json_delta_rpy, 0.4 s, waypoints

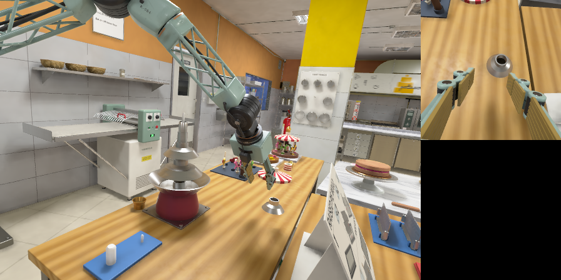R 966 589 1025, 23 54 -81, 91 -41 -1, 71. Camera 954 -295 1344, -22 95 -20, 97 24 9

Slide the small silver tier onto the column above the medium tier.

{"arm": {"position": {"x": 62.5, "y": 66.1, "z": -68.2}, "rotation": {"roll": 1.5, "pitch": -1.7, "yaw": -3.4}}}
